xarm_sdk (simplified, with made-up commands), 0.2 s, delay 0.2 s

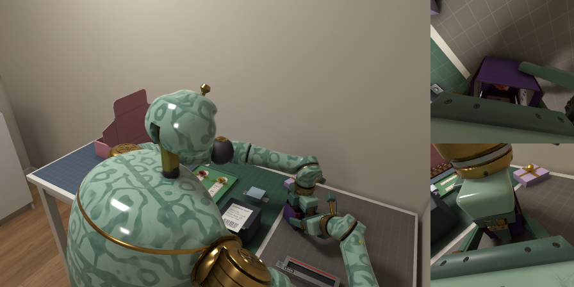R 571 -55 40, 23 83 -51, 96 -27 -1, 82. L 582 -27 12, 0 0 -100, -31 -95 1, 81. Base. Camera -163 -506 779, 53 69 -49, 80 -61 1
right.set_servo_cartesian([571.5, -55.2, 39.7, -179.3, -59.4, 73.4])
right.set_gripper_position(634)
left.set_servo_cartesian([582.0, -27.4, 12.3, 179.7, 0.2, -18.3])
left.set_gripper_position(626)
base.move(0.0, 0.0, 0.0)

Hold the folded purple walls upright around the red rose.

right.set_servo_cartesian([571.5, -55.2, 39.5, -179.2, -59.4, 73.4])
left.set_servo_cartesian([582.5, -27.1, 11.7, 179.6, 0.1, -18.4])
left.set_gripper_position(803)
